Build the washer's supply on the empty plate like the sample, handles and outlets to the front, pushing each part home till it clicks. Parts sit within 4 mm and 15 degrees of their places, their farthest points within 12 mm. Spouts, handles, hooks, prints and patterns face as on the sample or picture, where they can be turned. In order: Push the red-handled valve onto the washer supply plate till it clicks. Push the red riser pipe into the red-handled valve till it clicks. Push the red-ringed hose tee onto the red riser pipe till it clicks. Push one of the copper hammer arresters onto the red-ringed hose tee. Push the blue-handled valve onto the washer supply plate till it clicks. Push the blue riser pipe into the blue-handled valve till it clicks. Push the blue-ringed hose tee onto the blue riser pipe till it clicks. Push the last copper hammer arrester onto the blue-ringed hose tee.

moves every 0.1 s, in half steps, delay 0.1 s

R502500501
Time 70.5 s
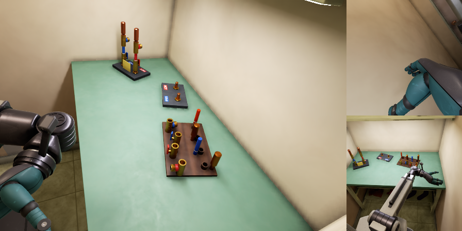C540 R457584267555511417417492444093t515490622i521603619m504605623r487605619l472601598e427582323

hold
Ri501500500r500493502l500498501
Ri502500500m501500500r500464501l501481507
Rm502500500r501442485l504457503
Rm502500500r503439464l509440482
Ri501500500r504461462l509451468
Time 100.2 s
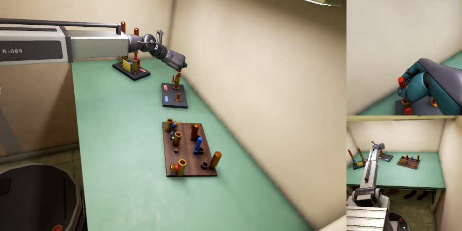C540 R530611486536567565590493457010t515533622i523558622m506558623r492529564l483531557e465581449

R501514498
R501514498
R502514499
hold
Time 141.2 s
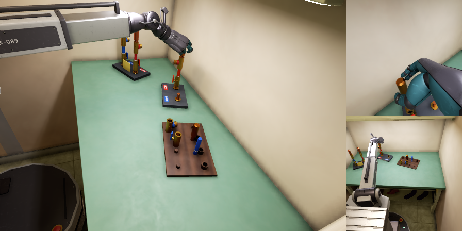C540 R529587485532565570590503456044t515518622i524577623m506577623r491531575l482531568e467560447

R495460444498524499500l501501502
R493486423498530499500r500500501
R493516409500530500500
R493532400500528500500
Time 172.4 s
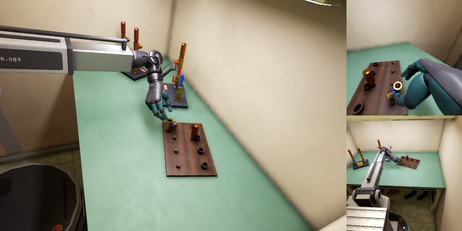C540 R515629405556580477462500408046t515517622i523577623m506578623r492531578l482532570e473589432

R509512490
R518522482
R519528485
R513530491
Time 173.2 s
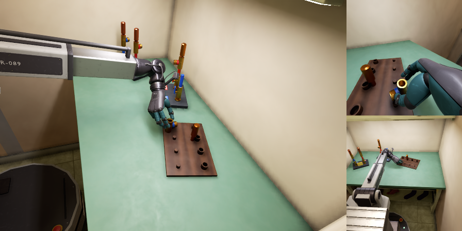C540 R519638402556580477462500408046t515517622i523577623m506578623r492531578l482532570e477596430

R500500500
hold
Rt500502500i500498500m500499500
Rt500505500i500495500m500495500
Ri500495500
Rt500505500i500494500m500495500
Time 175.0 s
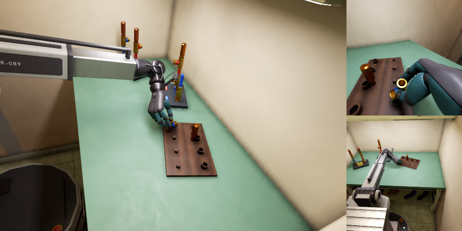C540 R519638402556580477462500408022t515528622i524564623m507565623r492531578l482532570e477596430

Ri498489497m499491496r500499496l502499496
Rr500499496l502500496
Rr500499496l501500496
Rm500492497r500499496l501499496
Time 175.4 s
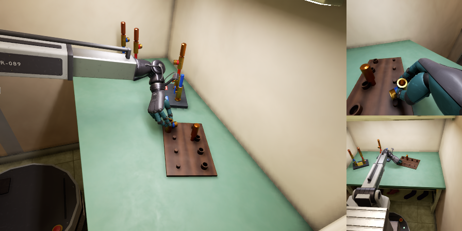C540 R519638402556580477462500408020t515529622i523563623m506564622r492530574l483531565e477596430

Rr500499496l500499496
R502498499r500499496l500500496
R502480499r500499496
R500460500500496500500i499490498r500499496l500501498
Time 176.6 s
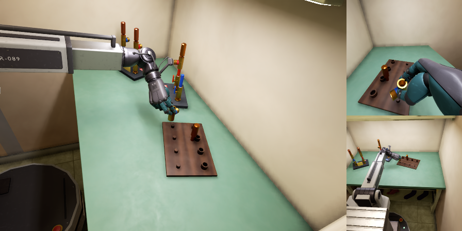C540 R520624407560580501501500400020t513529622i524562623m506564622r492528565l483531557e465584424

R510474524500462500500
R511474526502462501500
R509472526500464500500
R509472526500464500500
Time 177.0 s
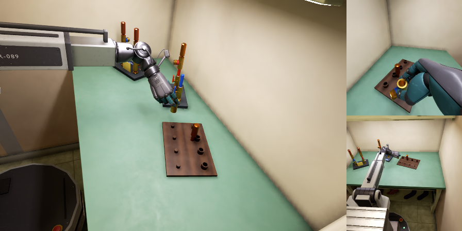C540 R522619413557581516526500404020t514529622i524562623m506564622r492529564l483531557e460579420

R511474528502462499500
R513474529502462499500
R511474528500464500500
R513474529500464500500
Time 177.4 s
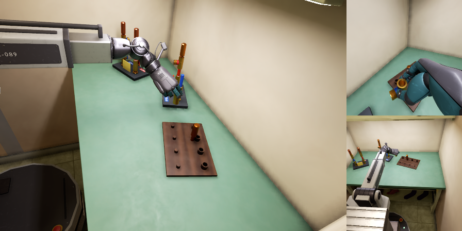C540 R524612421549580533556501417020t514529622i524562623m506564622r492529564l483531557e459574416

R512474531502462501500
R512476531502462501500
R513476529500464500500
R513476529500464500500
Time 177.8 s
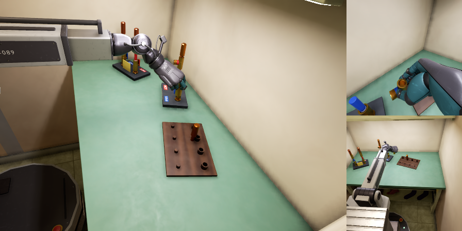C540 R526606428537581546577501436020t514529622i524562623m506564622r492529564l483531557e461569412

R514478531502462501500
R514478531501462502500
R514478531499462502500
R511478532500462500500
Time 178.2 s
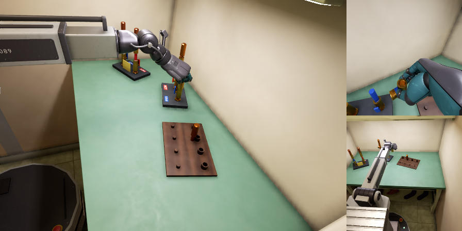C540 R528601436523581554592501460020t514529622i524562623m506564622r492529564l483531557e467564409

R511480532502462501500
R514482531502462501500
R514482531501464502500
R514482531499462502500
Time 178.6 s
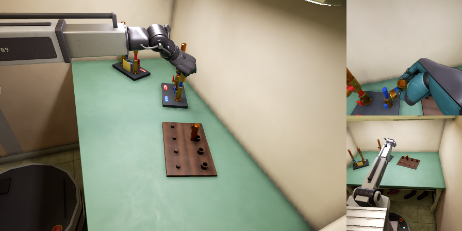C540 R530597443506581558599501488020t514529622i524562623m506564622r492529564l483531557e475560407

R512484531500462500500
R512486531502464501500
R513486529502462501500
R513488529499462502500
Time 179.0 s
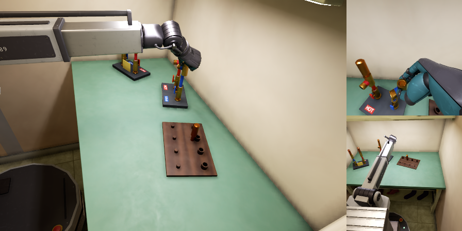C540 R532593450490581557599501516020t514529622i524562623m506564622r492529564l483531557e487557408

R513490529499462502500
R511492528500464500500
R511496526500464500500
R509500526500462500500
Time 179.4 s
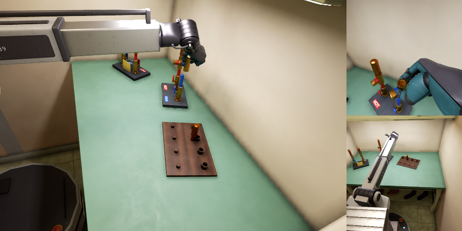C540 R534591456475581552591502541020t514529622i524562623m506564622r492529564l483531557e500555410

R508504521502464501500
R508508517502468501500
R505512510500472500500
R503512505499480502500
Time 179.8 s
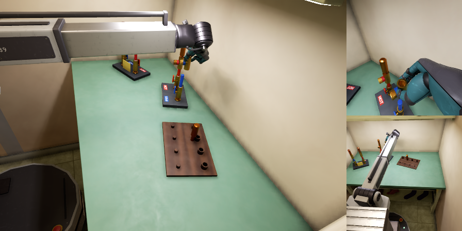C540 R535591461461582543575501567020t514529622i524562623m506564622r492529564l483531557e512555413

R501508502499490502500
hold
hold
Rt504519494m500493498
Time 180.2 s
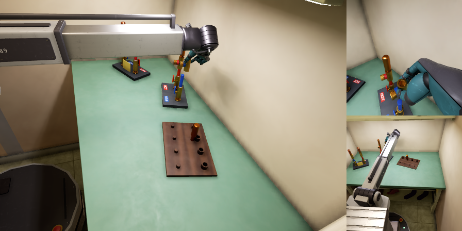C540 R535593462456581538568502573020t514529622i524562623m506564622r492529564l483531557e517557414

hold
hold
R495500494
R491504489499502502500
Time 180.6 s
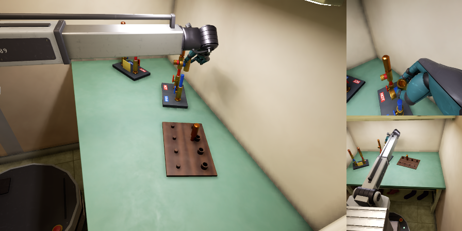C540 R535593462456581538568502573020t515528623i524562623m506564623r492529564l483531557e517557414

R489508487497502503500
R489512488497502503500
R492514491
R495512494
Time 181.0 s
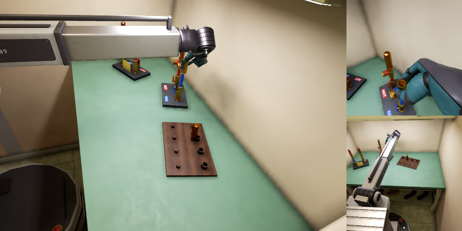C540 R533596459455581538569504572020t515528623i524562623m506564623r492529564l483531557e514558412

R499510498
R501512498
R501514498
R500514500
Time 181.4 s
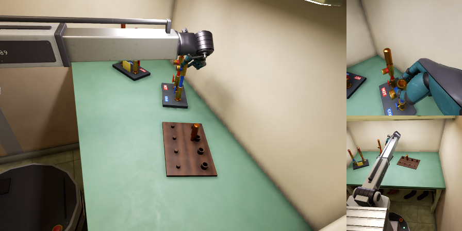C540 R532599459455581538569504572020t515528623i524562623m506564623r492529564l483531557e514561412

R500508500
hold
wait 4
R501498498
hold
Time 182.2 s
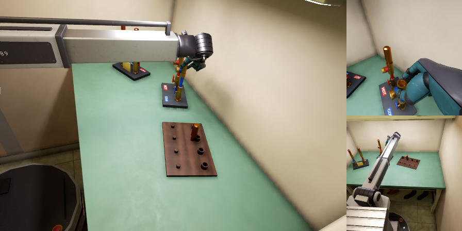C540 R532600459455581538569504572020t515528623i524562623m506564623r492529564l483531557e514562412

hold
R500498500
hold
R500502500t504527489i498486496m500489495
R500510500t504533484i497482494m499486493
R500514500t505534484m499485493
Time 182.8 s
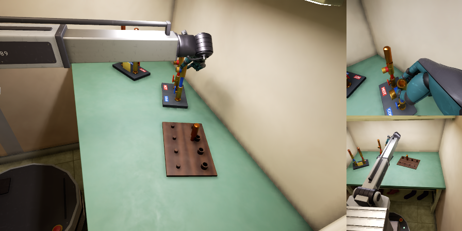C540 R532600459455581538569504572020t515529623i524562623m506564623r492529564l483531557e513562412

R500514500501500498500t505534484i496481494
R500512500
R500508500
R501508498
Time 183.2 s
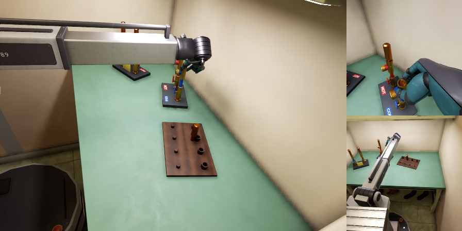C540 R532603459456582538569504572018t515529622i523563623m505563622r492529564l483531557e513565412

R501514498
R500520500
R500526500
R500532500
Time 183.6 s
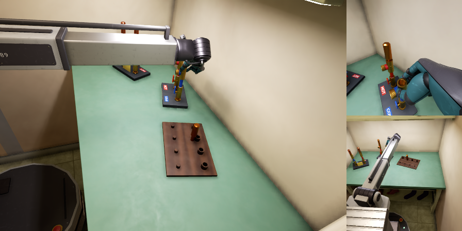C540 R532604459456581538569503572018t516529622i523563623m505562622r492529564l483531557e513566412

R500534500
R500534500
hold
hold
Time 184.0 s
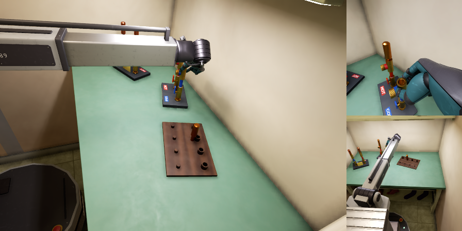C540 R532605459457581539569502572018t518529622i523563623m506562621r492529564l483531557e514567412

R498524501t501532485i498482494m500487495
R498514501496500501500t500529487i498484495m500489496
R498504501t500527489i497485496m500490497
R498498501t500525490i496487496m499491497
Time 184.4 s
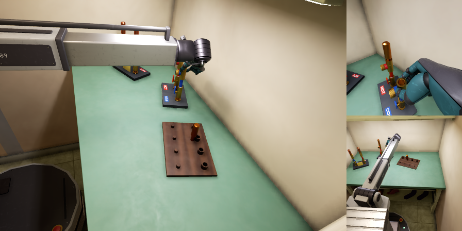C540 R532604459456582538569503572018t518529622i525562623m506562621r492529564l483531557e514567412

R498494501t500524491
R498494499t501523492i498487497
R500494500i499488497
Rt503523492m501491497
